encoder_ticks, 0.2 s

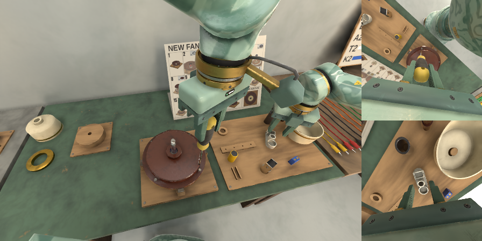R joints 94 55 -95 98 -124 97 31, 509 -311 64, 1 0 -100, -30 -95 0, 39. L joints 145 5 -110 108 157 -79 150, 344 -29 256, -3 -1 -100, -68 73 2, 31. Torso joints 289. Base. Head 6 50. Camera 163 7 495, 64 6 -77, 10 -100 0
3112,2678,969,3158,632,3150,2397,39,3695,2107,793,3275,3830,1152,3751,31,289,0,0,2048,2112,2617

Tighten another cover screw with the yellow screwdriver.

3112,2678,970,3158,632,3150,2397,39,3691,2096,789,3290,3807,1179,3762,22,289,0,0,2048,2113,2618
